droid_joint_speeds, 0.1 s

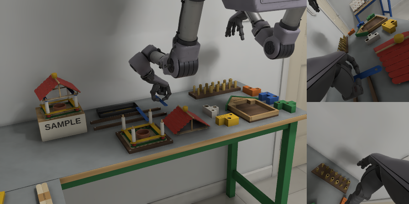R joints 14 -3 116 -3 -94 -1, 512 -259 318, 0 0 -100, 100 0 0, 96, tips 15 -12 123, 26 105 124, 5 106 125, -16 106 122, -40 102 103. L joints 13 0 78 35 -84 -81, 463 179 71, 1 4 -100, -18 98 4, 4, tips 15 -32 109, 22 -57 110, 5 -45 65, -12 -42 58, -28 -40 52. Torso joints 638. Base. Camera -826 727 628, 86 -34 -37, -39 -92 -5

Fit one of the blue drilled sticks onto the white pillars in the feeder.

[-0.01, -0.01, 0.01, -0.01, 0.00, 0.00, 0.00, 0.000, 0.000, 0.000, 0.000, 0.000, 0.000, 0.000, 0.000, 0.000, 0.000, 0.000, 0.000, 0.000, 0.000, 0.000, -0.65, 0.35, 1.02, 0.34, -0.27, 0.25, 1.00, 0.000, 0.000, 0.000, 0.000, 0.000, 0.000, 0.000, 0.000, 0.000, 0.000, 0.000, 0.000, 0.000, 0.000, 0.000, 0.000, 0.000, 0.000, 0.00]
